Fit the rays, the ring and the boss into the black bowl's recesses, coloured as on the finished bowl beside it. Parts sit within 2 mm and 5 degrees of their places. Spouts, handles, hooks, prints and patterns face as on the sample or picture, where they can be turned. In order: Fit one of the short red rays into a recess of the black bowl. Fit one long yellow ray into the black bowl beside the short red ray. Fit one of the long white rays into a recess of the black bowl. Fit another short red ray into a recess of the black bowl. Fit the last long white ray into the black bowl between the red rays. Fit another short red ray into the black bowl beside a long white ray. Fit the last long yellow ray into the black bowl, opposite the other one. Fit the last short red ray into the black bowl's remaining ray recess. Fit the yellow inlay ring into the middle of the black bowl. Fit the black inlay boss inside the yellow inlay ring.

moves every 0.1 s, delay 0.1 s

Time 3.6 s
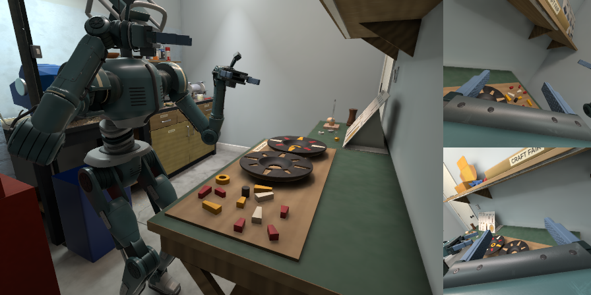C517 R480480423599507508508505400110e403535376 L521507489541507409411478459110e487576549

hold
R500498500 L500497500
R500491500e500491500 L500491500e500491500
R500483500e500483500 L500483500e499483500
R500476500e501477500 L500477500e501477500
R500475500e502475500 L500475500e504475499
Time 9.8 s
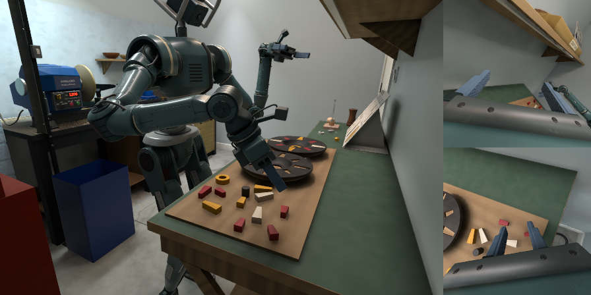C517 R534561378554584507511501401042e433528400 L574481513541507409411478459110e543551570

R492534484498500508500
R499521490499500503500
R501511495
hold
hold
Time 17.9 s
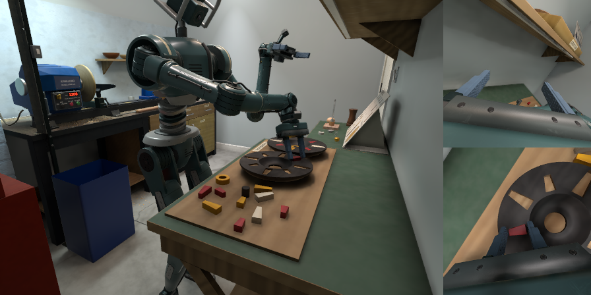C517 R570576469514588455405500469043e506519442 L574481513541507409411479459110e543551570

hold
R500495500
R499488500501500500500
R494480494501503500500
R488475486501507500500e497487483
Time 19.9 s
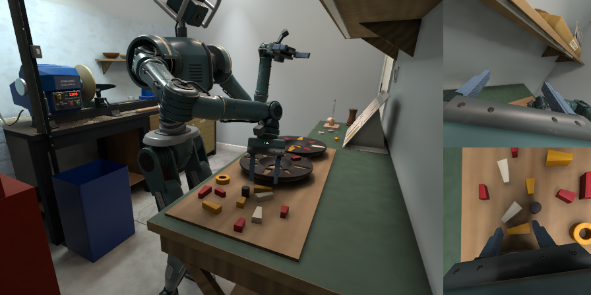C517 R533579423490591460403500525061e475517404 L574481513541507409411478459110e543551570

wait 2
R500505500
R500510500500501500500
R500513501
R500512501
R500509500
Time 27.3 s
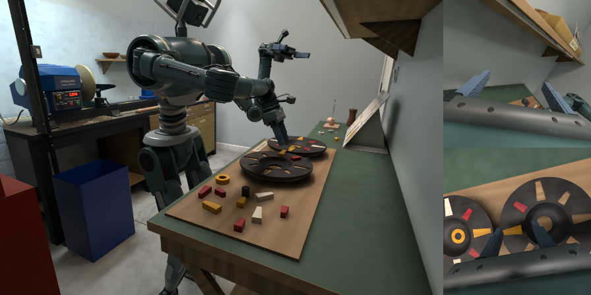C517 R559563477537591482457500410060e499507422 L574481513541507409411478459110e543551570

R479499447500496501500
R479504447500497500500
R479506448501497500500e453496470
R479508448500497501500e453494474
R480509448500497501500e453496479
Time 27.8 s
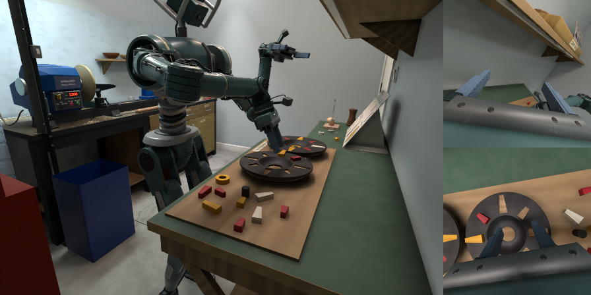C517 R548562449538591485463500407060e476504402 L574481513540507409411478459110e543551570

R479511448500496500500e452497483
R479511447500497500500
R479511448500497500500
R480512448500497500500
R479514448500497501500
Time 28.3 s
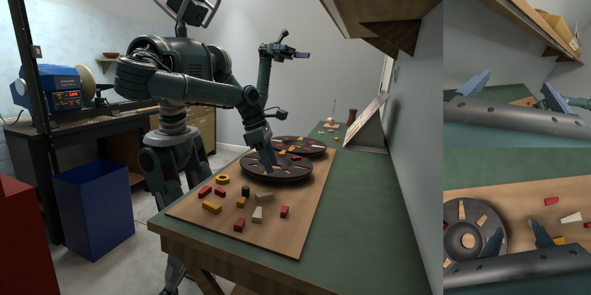C517 R538568420538592488469500405060e451502393 L574481513540507409411478459110e543551570

R479515449499496501500
R480515452499496500500
R482516457500497500500e482496500
R488515469e492497500
R494511482499499500500e498500500
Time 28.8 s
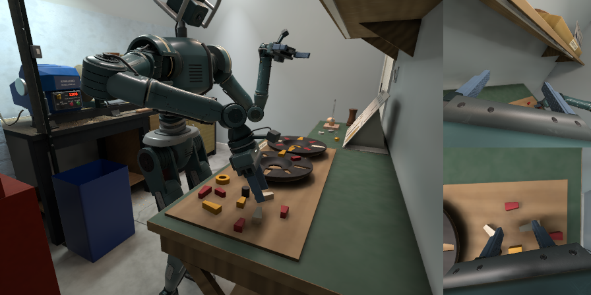C517 R528576394538592490475500403060e435502392 L574481513541507409411479459110e543551570

R497507493e498504501
Re501501500
hold
hold
hold
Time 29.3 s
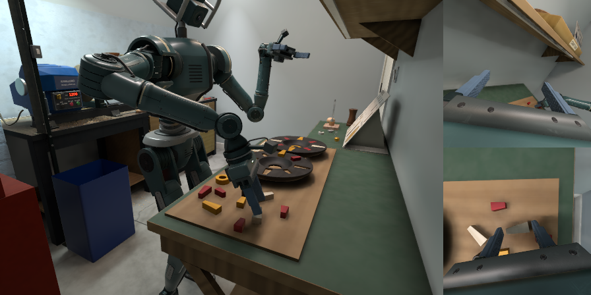C517 R526579390538592490476500403060e434502392 L574481513541507409411478459110e543552570

R501506501
R501512502
R501513502
R500511501
R500508500
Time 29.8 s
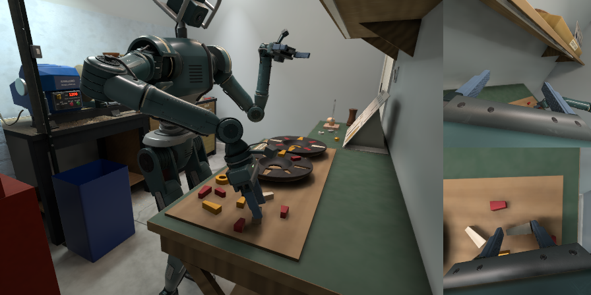C517 R527583390538592490476500403060e436503392 L574481513541507409411478459110e543551570

hold
R500502500
R500501500500500500460
R500500500500500500460
R500500500500500500460
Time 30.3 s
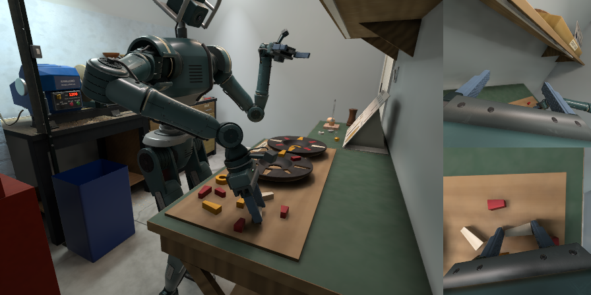C517 R527585390538592490476500403054e436504392 L574481513541507409411479459110e543551570

R500500500500500500490
R500499500500500500490
R500493500500500500490
R500485502500499500500
R500478508500495500500
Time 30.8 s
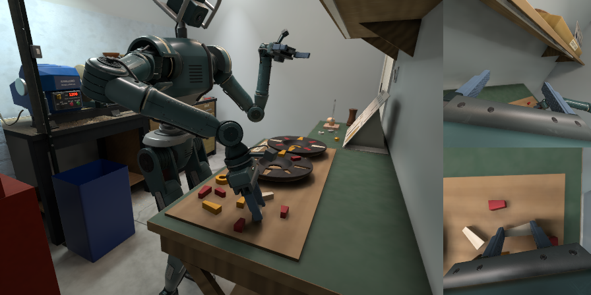C517 R527583390538592490476500403053e436504392 L574481513541507409411478459110e543551570

R501475517500490500500
R502477528501485500500
R502483536501483500500
R502489540500482500500
R502491542500481500500
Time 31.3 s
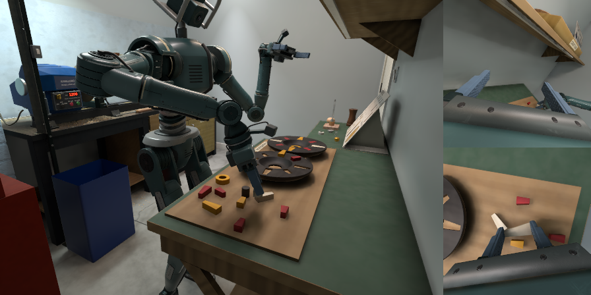C517 R527572403540592500499500400053e433501392 L574481513541507409411478459110e543551570

R503493543501481500500
R503495542501482501500
R502496542500482501500
R502496543500482500500
R502497543501482500500e517499500
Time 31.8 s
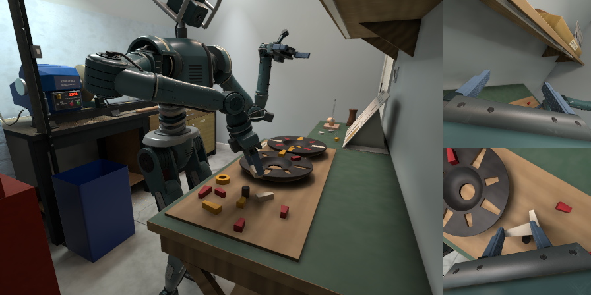C517 R527569426537592513533500406053e437501392 L574481513541507409411478459110e543551570

R502497543501482500500e520500501
R502497543500482500500e521501501
R502499543500482500500e524502502
R502499542500482500500
R502499542501481500500
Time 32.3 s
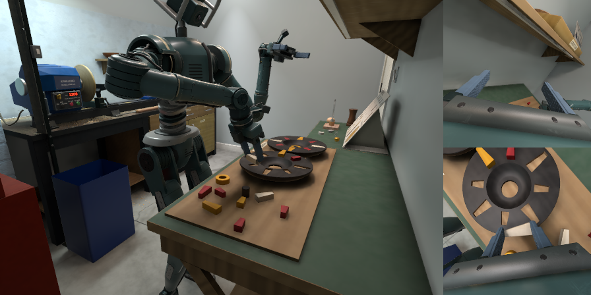C517 R528568449530592525562500422053e449501392 L574481513541507409411478459110e543551570

R502500543501481500500
R502502542500482500500
R502505540500483500500
R502509536500485500500
R501511524500489500500
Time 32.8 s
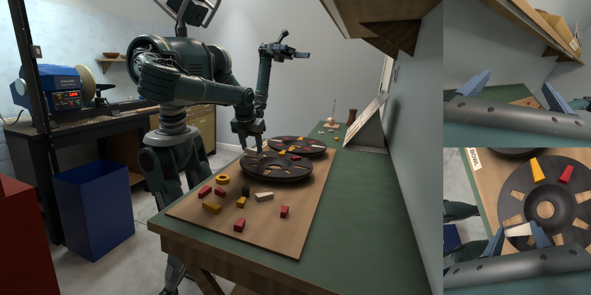C517 R528569471520592534585501447053e465504397 L574481513541507409411478459110e543551570

R501511512500493500500
R500507504e505500502
hold
hold
hold
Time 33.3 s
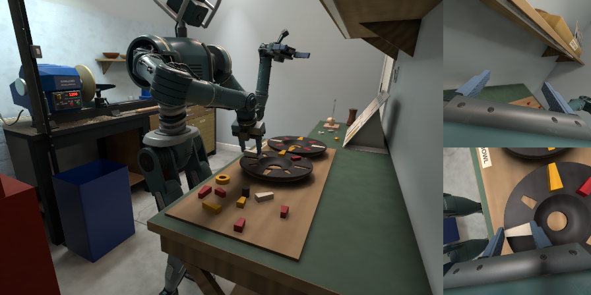C517 R528573476517592535589501455053e471506400 L574481513541507409411478459110e543551570

R501503499
R501506499
R500507500
R500506500501500499500
R500510500
R499513500500500500500
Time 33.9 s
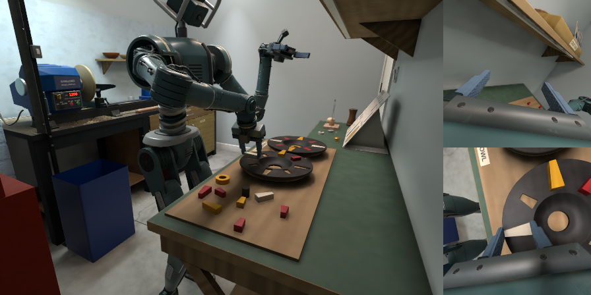C517 R528575476518592536589501455053e471508400 L574481513541507409411478459110e543551570

R499513500
hold
R499508500
R499504500
R499503500
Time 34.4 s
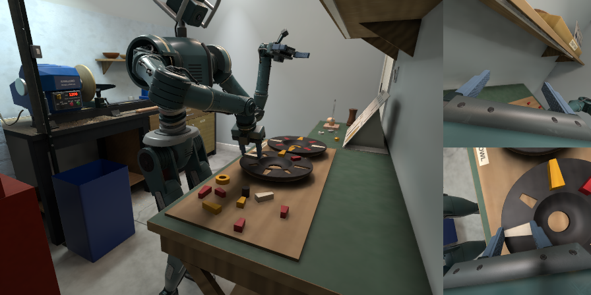C517 R529576476519591536589500454053e470509400 L574481513541507409411479459110e543552570

hold
hold
R500500500500500500500
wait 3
R500500500500500500510
R500500500500500500507
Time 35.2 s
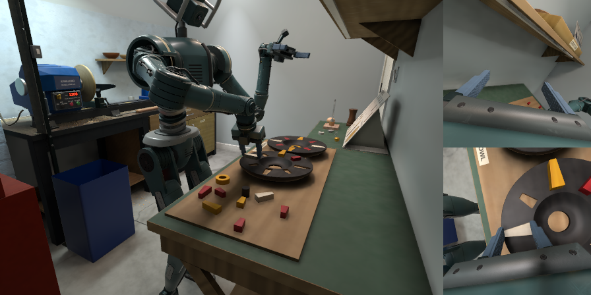C517 R529576476519591536589500454053e470509400 L574481513541507409411478459110e543551570

hold
hold
R500498500
R499492500500500501500
R497485496500501501500
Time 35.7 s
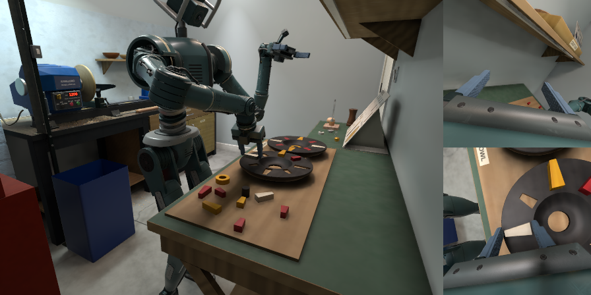C517 R528575476518591536589500454060e470509400 L574481513541507409411479459110e543551570

R493482486500504501500
R487484474500506500500
R481491462500508500500
R477498456500509500482
R476503454500509501500
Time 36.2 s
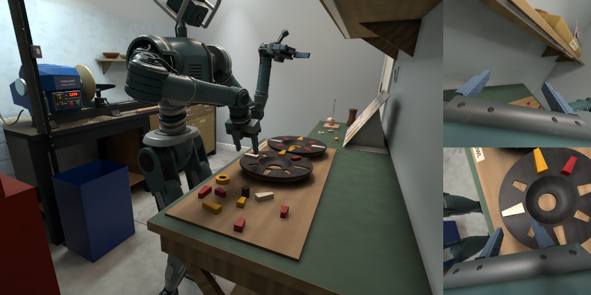C517 R522568463521592534584501446060e458504395 L574481513540507409411478459110e543551570

R477506455500509501500
R477507454499510500500
R477507454499510500500
R476509454500510501500
R477510455500509501500
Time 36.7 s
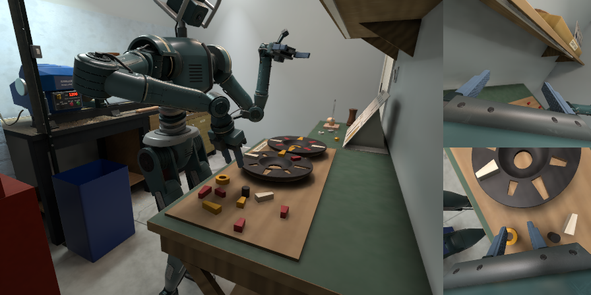C517 R510572438527592530573501432042e431501392 L574481513540507409411478459110e543551570

R479512458499509500500
R482513465499508500500
R488513478500505500500
R495511490500502500500
R499506496
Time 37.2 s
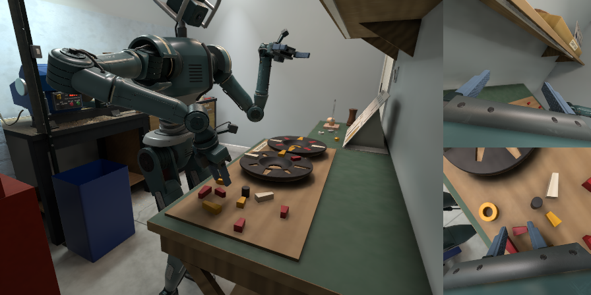C517 R502578421530592526563501423042e416499395 L574481513541507409411479459110e543551570

hold
hold
R500506500
R500512500
R499513499
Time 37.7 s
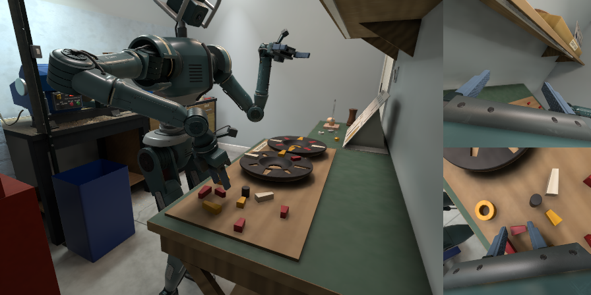C517 R502581420530592526563501423042e416499395 L574481513541507409411479459110e543551570

R499511499
R500508500
R500505500
R500502500
R500500500500501500500
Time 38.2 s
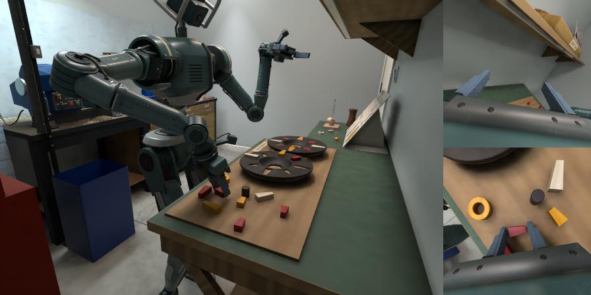C517 R502585420530592526563501423042e418501394 L574481513541507409411478459110e543551570

R500500500500501500460
R500500500500500500460
R500500500500500500460
R500500500500500500465
R500499500
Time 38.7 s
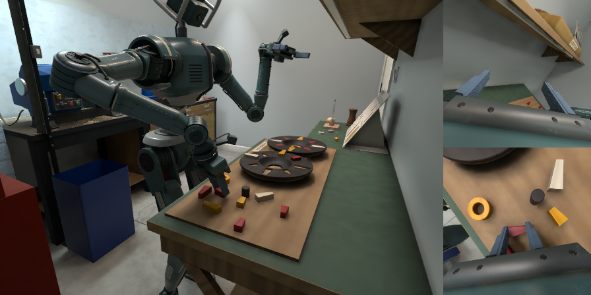C517 R502585420530592526563501422034e418501394 L574481513541507409411478459110e543551570

R500493500
R502486501
R511480505500502500500e505495498
R522476509500505500500e515497496
R534479514500507501500e528500493
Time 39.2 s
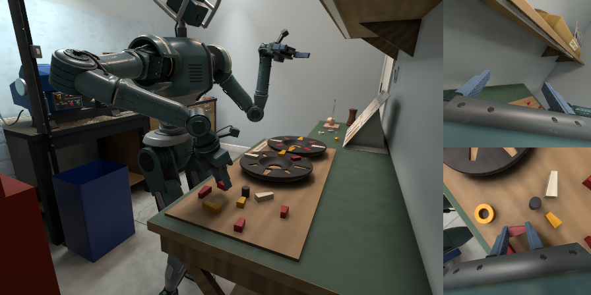C517 R505578421531592525561501421034e418500394 L574481513541507409411479459110e543551570

R541485517500508501500
R546490519500508500500
R547492519500508499500
R547493519500509499500
R546494519500509500500
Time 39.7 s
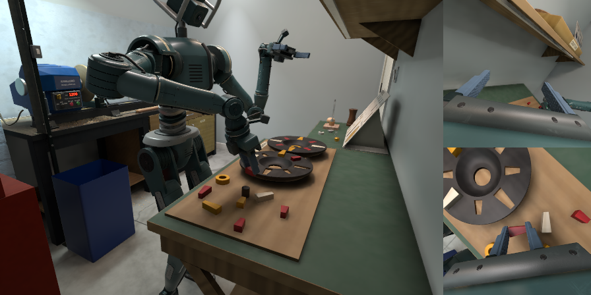C517 R527572431533592520549501413034e438501392 L574481513541507409411478459110e543551570

R547495519500509500500
R546497519499509500500e551500511
R544500518499508500500
R539502516500507500500
R526506511500505500500
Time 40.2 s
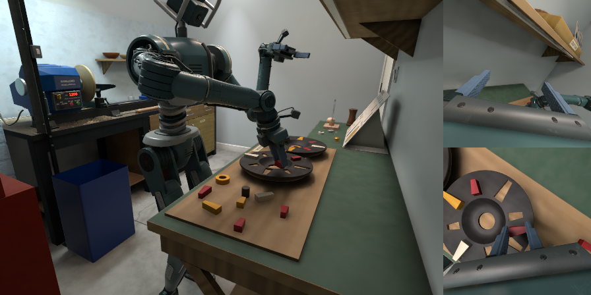C517 R551570442535593513534500406034e465503397 L574481513541507409411478459110e543551570

R514508505
R505506502500501499500
hold
hold
hold
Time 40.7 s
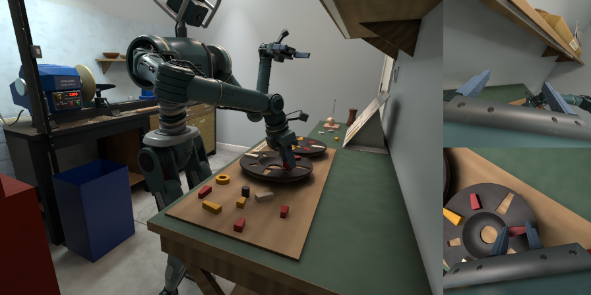C517 R557573444536592512531500405034e473505400 L574481513541507409411479459110e543551570

R499503499
R499506499500500499500
R499507499
R499507500
R500511500
R500513500
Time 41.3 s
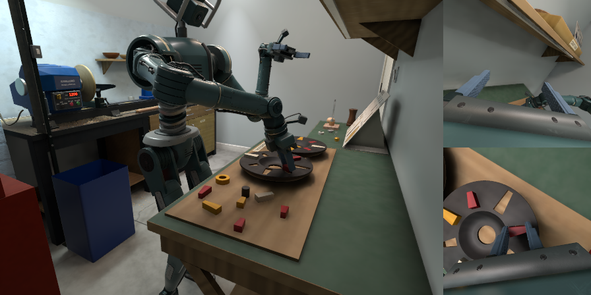C517 R557575444537592512530500405034e472506400 L574481513541507409411478459110e543551570

R499513500
R499512500
R499508500
R499504500
R499503500
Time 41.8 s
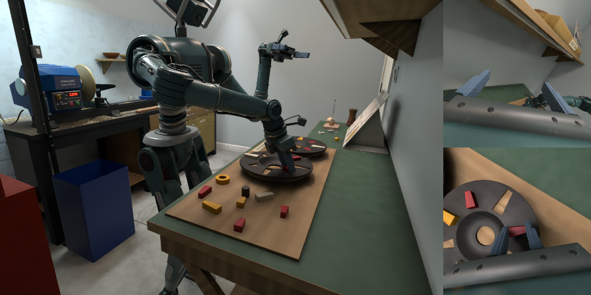C517 R557576444538592512531500405034e472507400 L574481513541507409411479459110e543552570

hold
hold
R500500500500500500500
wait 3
R500500500500500500510
R500500500500500500507
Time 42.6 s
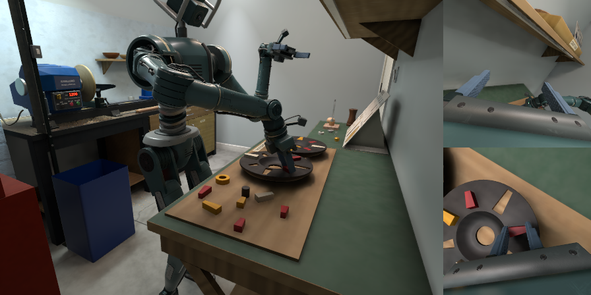C517 R557576444538592512531500405034e472507400 L574481513541507409411478459110e543551570

hold
hold
R500498500
R500492500
R498483498
R493475492
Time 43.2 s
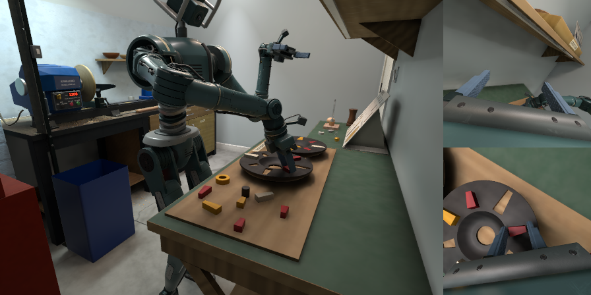C517 R557575444538592512531500405041e472507400 L574481513541507409411479459110e543551570

R486476482
R477489470501499499500
R471503462501498499485
R469512460501498499500
R470517462500498499500
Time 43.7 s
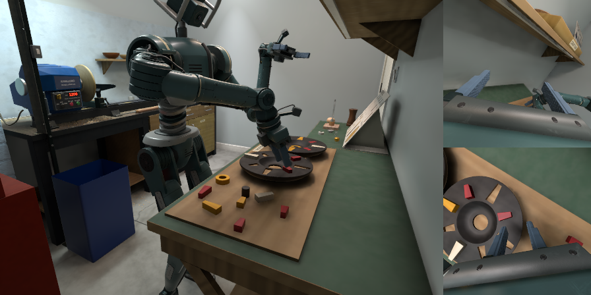C517 R548568432539591513532500405037e458503395 L574481513540507409411478459110e543551570

R472520465500498499500
R478520471500499499500
R486518482
R494514492e497501500
R498507498500500500500e501499500
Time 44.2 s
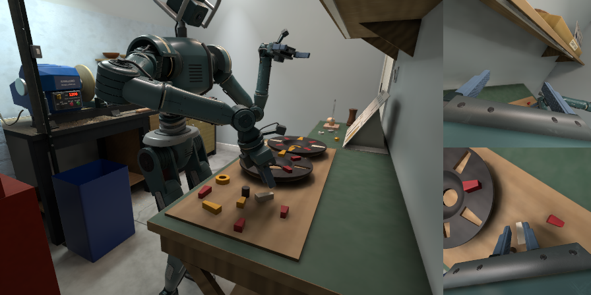C517 R536577416540590515534501406026e442505392 L574481513541507409411479459110e543551570

R500501500
hold
hold
R500506500
R500511500
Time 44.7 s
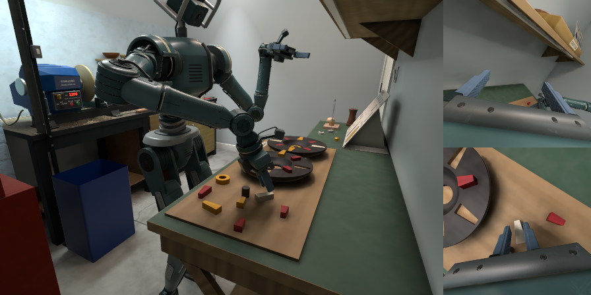C517 R535579415540590515534500406026e443505392 L574481513541507409411479459110e543551570

R499513500
R499511500
R500508500
R501504500
R500502500
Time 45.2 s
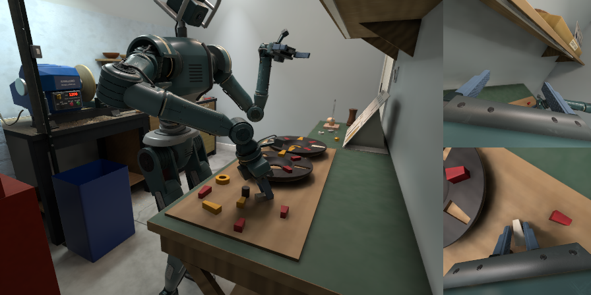C517 R535584415540590515534501406026e444507393 L574481513541507409411478459110e543551570

hold
R500500500500499500474
hold
hold
R500500500
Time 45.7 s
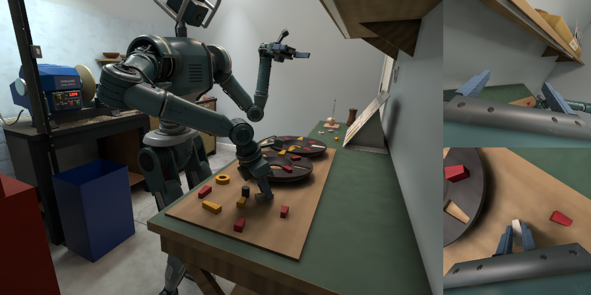C517 R535585415540590516535501406018e444507393 L574481513541507409411478459110e543551570

R500499500
R500493500
R501485501500501500500
R506476505500506500500
R512471511500511500500
R521474519500515500500
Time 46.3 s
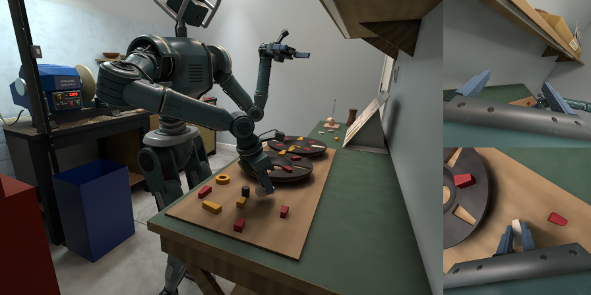C517 R536579416541590514532501405018e443505392 L574481513541507409411479459110e543551570

R528480526501518499500
R532486530500519499500e539499506
R533490531500519500500
R533493532500519500500
R533496532500519500500
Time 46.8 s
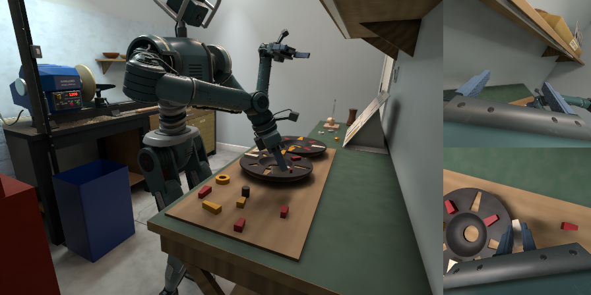C517 R550569430543590500500500400018e460504395 L574481513541507409411479459110e543551570

R534497532500519500500
R533499531500519500500
R531504530500518499500e544506530
R528508527500517499500e539505531
R519511518500512500500
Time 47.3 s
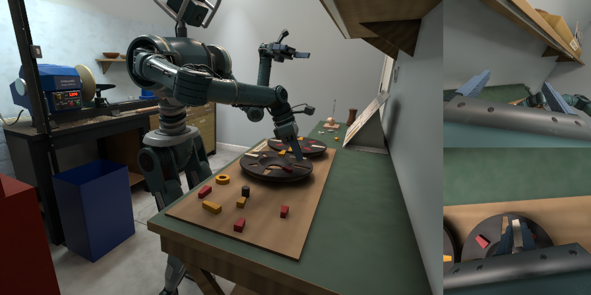C517 R567568447541590485466500406018e485508409 L574481513541507409411478459110e543551570

R509512508500507500500
R503508502
hold
R500501500
hold
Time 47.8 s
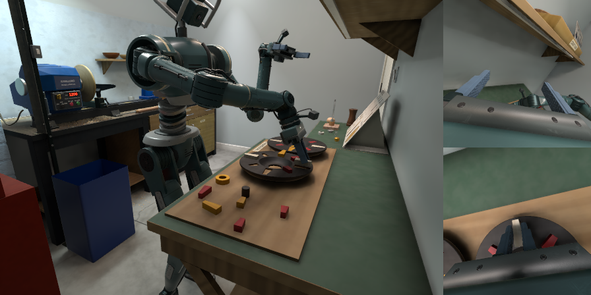C517 R573572452539590480455500411018e493510416 L574481513541507409411479459110e543551570

hold
hold
R499502500
R499505500500500501500
R499507500
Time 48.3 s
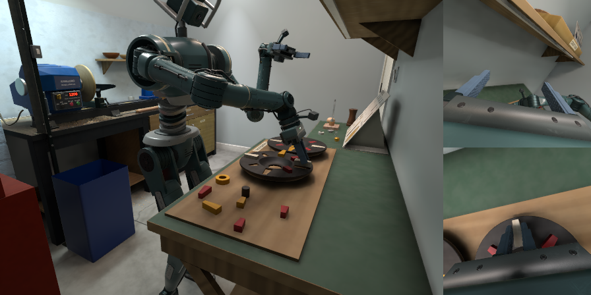C517 R572573452539590480455500411018e492511416 L574481513541507409411478459110e543551570

R500507500
R500510500
R500514500
R499514500
R499511500
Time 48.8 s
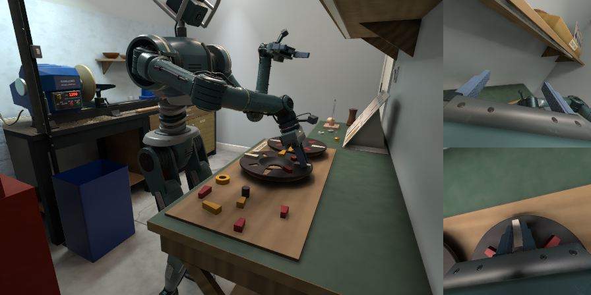C517 R572576452539590480455500411018e492512417 L574481513541507409411479459110e543551570

R499507500
R499504500
R499503500
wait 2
R500500500500500500500
hold
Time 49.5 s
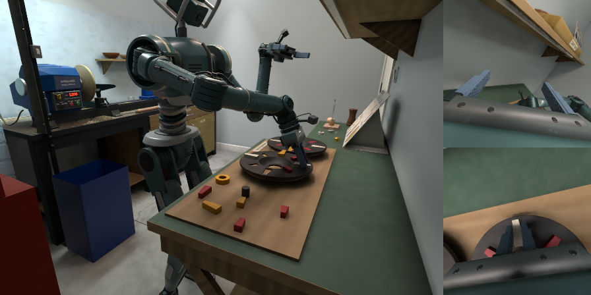C517 R572576452539590480455500411018e492512416 L574481513541507409411478459110e543551570

hold
hold
R500500500500500500510
R500500500500500500507
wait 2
R500498500
R500492500501500501500
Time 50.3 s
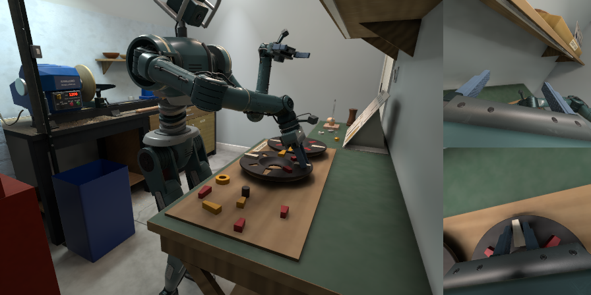C517 R572576452539590480455500411025e492512416 L574481513541507409411479459110e543551570

R498483497
R494472490500499500500
R489470479500498500500
R482481465501498501500
R477494454501498501517
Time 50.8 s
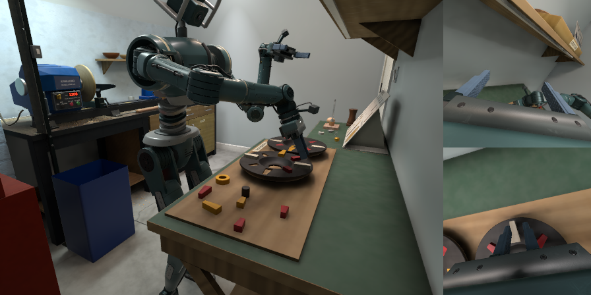C517 R570566447539590481456500410025e489507412 L574481513541507409411478459110e543551570

R475503450500497500500
R474508450500497500500
R474511451500498501500e461497481
R475513451500498501500
R475514451500497500500
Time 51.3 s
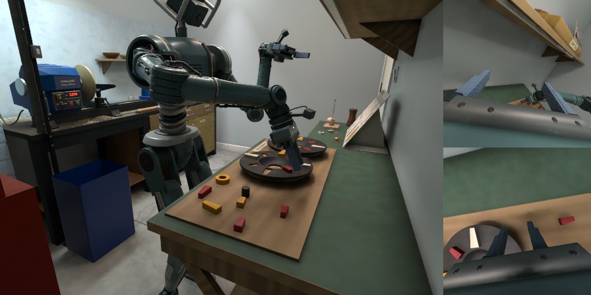C517 R557567421538591483460500408042e468505398 L574481513540507409411478459110e543551570

R475516452500497500500
R476517455500498501500
R480518462500498501500
R487516475
R493512487
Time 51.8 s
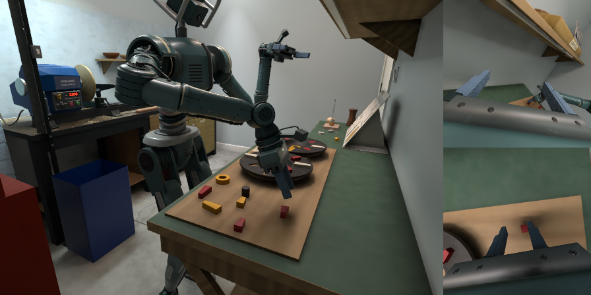C517 R546576397538591486465500406042e452506394 L574481513541507409411478459110e543551570

R498506496
hold
hold
R500506500500499500500
R500512500
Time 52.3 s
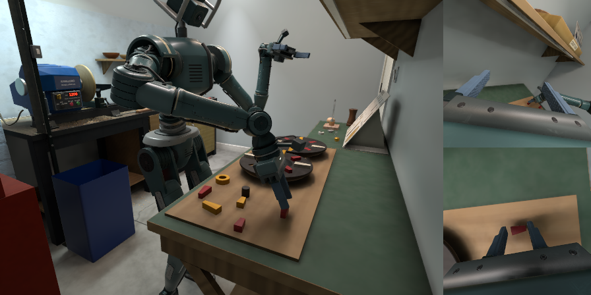C517 R544579394538591486465500406042e450507394 L574481513541507409411479459110e543551570

R500514500500499500500
R500511500
R500507500
R500504500
hold
